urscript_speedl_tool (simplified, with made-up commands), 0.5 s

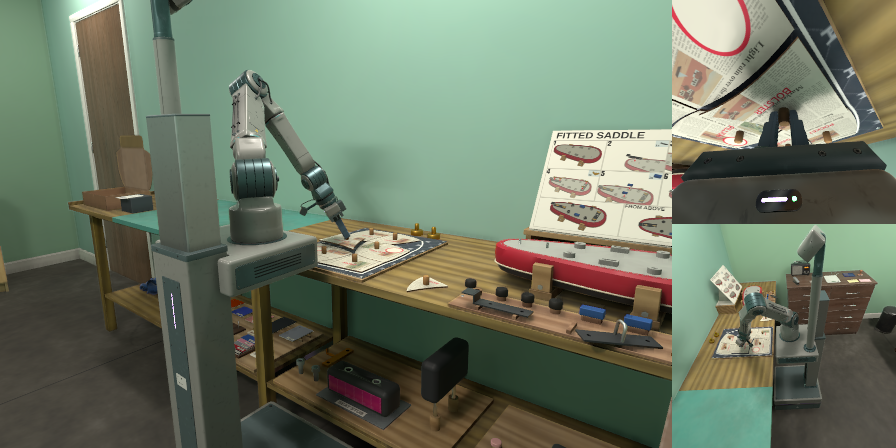R 24 372 1514, 46 88 7, -16 1 99, 15. Base. Camera 421, -1 22 98, 100 3 0

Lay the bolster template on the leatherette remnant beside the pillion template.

speedl(in_tool([0.009, -0.001, 0.019, 0.00, 0.00, 0.00]), a=5)
rq_move(255)
set_base([0.000, 0.000, 0.000])
